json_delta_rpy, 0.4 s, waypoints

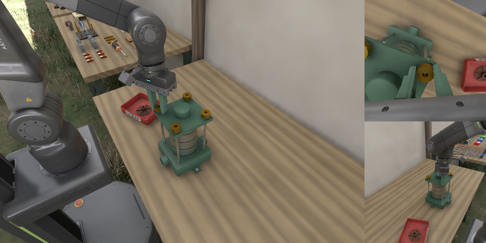R 372 -127 213, 0 0 -100, -47 88 0, 25. Camera 206 -574 604, 34 63 -70, 86 -51 -4

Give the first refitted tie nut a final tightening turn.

{"arm": {"position": {"x": -0.3, "y": -0.3, "z": 7.3}, "rotation": {"roll": 0.1, "pitch": 0.1, "yaw": 2.8}, "grip": 0.42}}
